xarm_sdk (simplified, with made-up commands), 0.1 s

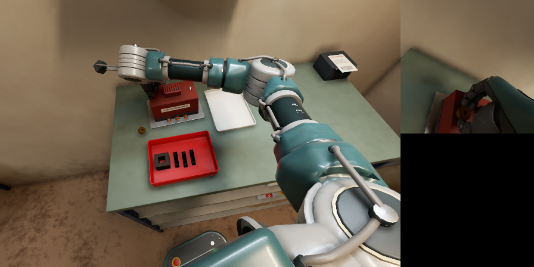R 630 -73 119, -1 2 -100, 89 -46 -1, 19, tips 14 30 124, 23 65 125, 6 64 124, -10 42 56, -22 42 51. Base. Head -24 57. Camera 117 -32 605, 49 -22 -84, -41 -91 0
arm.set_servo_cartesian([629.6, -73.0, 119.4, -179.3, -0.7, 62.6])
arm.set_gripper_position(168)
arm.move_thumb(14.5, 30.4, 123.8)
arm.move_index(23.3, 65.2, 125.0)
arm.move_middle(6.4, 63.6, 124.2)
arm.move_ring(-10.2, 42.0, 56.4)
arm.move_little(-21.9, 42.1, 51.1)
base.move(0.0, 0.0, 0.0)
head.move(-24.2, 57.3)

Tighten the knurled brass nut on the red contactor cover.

arm.set_servo_cartesian([630.3, -73.7, 118.8, -179.9, 0.1, 34.9])
arm.set_gripper_position(36)
arm.move_thumb(17.1, 39.0, 121.4)
arm.move_index(22.8, 59.7, 123.7)
arm.move_middle(6.4, 61.3, 123.3)
arm.move_ring(-10.5, 42.3, 56.2)
arm.move_little(-21.3, 41.3, 51.5)
